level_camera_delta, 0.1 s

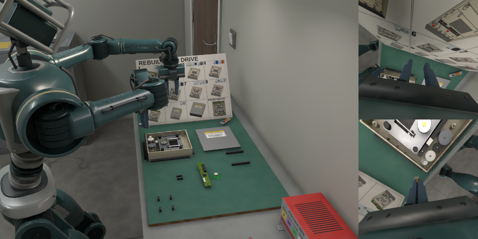R -165 684 1259, 0 100 0, -51 0 -86, 2. L -51 604 1397, 0 100 0, 97 0 24, 30. Base. Camera 762, -2 47 88, 100 3 0

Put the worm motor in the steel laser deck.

R501496503500487500498 L500500500 B500500500
